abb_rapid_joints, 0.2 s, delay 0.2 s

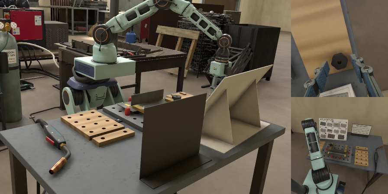R joints -31 53 -1 71 1 56 30, 564 308 52, 0 0 -100, 0 100 0, 55. Torso joints 312. Base. Camera 1360 -931 488, -69 65 -31, 67 74 7
MoveAbsJ [-30.6,52.5,-1.0,71.4,1.0,56.0,29.6], vmax, fine, tool0;
g_MoveTo 55.1;
Set_torso [312.5];
Set_base [0.0,0.0,0.0];

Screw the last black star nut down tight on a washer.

MoveAbsJ [-30.5,54.0,-1.0,71.5,1.0,54.5,29.5], vmax, fine, tool0;
g_MoveTo 15.1;
Set_base [0.2,-0.2,0.0];
